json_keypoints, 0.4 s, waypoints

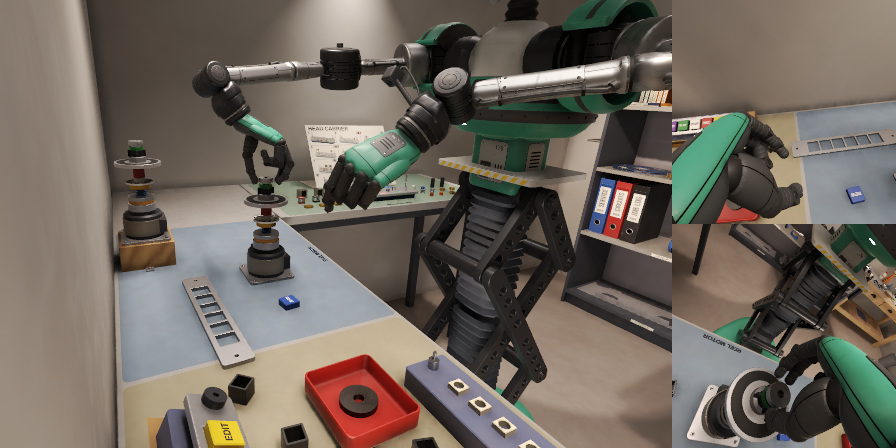R 522 -165 226, -1 2 -100, -98 21 1, 35, tips 15 22 125, 24 72 125, 6 72 125, -10 41 66, -22 39 60. L 503 139 248, 13 -47 -87, -97 -26 0, 19, tips 15 -23 124, 15 -71 126, 6 -43 74, -10 -41 66, -21 -39 59. Base. Camera 798 660 408, -46 -83 -31, -88 47 5
{"right": {"points": [523.4, -168.3, 346.4, 549.2, -171.2, 226.0, 495.1, -159.8, 226.8], "thumb": [15.4, 21.5, 124.5], "index": [24.2, 71.8, 125.2], "middle": [6.2, 71.9, 125.3], "ring": [-10.2, 40.6, 65.8], "little": [-21.6, 39.0, 59.7]}, "left": {"points": [487.9, 195.1, 353.0, 484.4, 133.8, 248.1, 522.2, 144.0, 248.2], "thumb": [15.0, -22.8, 124.2], "index": [15.4, -70.5, 125.5], "middle": [6.2, -43.3, 73.9], "ring": [-9.6, -40.6, 65.8], "little": [-21.5, -39.2, 59.5]}, "base": [0.0, 0.0, 0.000]}

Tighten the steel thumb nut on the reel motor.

{"right": {"points": [523.8, -168.1, 347.9, 551.1, -170.7, 227.8, 495.4, -164.9, 228.1], "thumb": [15.1, 21.2, 124.7], "middle": [6.2, 71.4, 125.3], "ring": [-10.2, 40.7, 65.9], "little": [-20.9, 38.8, 59.3]}, "left": {"points": [488.1, 193.6, 353.9, 485.0, 132.7, 248.7, 522.4, 143.1, 248.8], "thumb": [15.2, -22.3, 124.3], "index": [15.4, -69.4, 125.5], "middle": [6.1, -43.3, 73.8], "ring": [-9.6, -40.6, 65.4], "little": [-21.2, -39.3, 59.0]}, "base": [-0.1, 0.3, 0.000]}
